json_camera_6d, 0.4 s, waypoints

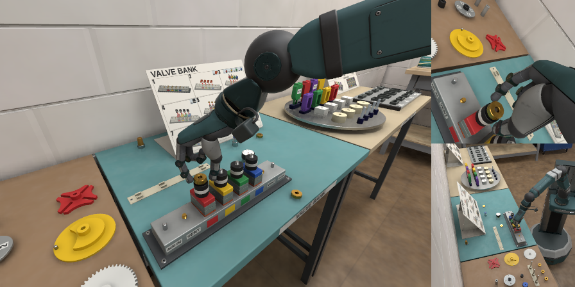R -29 62 394, 2 88 48, -91 -19 38, 12, tips 3 27 125, 28 64 125, 7 45 70. Base. Camera 360, -2 -88 -47
{"arm": {"position": [-0.029, 0.062, 0.394], "rotation": [-0.423, 0.443, -0.790, -0.906, -0.186, 0.381], "gripper": 0.012, "thumb": [0.003, 0.027, 0.125], "index": [0.028, 0.064, 0.125], "middle": [0.007, 0.045, 0.070]}, "base": [0.000, 0.000, 0.000]}

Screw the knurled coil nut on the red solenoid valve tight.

{"arm": {"position": [-0.029, 0.062, 0.394], "rotation": [-0.426, 0.444, -0.788, -0.905, -0.187, 0.383], "gripper": 0.001, "thumb": [0.008, 0.042, 0.123], "index": [0.025, 0.050, 0.123], "middle": [0.007, 0.045, 0.069]}, "base": [0.000, 0.000, -0.001]}
